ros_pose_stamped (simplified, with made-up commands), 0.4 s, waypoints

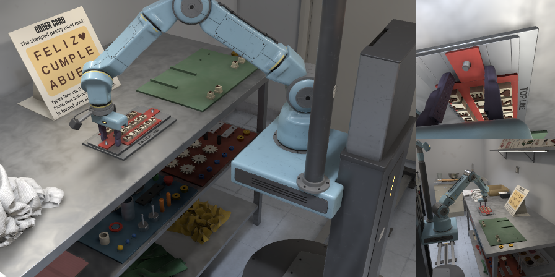R 528 352 880, 0 0 -100, 100 2 0, 43. Base. Camera -457 1304 1739, 46 -70 -55, -84 -54 -1
pose: {position: {x: 0.5282, y: 0.3518, z: 0.8805}, orientation: {x: -0.701, y: -0.713, z: -0.002, w: 0.002}}
gripper: {position: 0.0431}
base: {forward: 0.0000, left: 0.0000, turn_left: 0.000}

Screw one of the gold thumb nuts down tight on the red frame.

pose: {position: {x: 0.5315, y: 0.3493, z: 0.9049}, orientation: {x: -0.701, y: -0.713, z: -0.001, w: 0.001}}
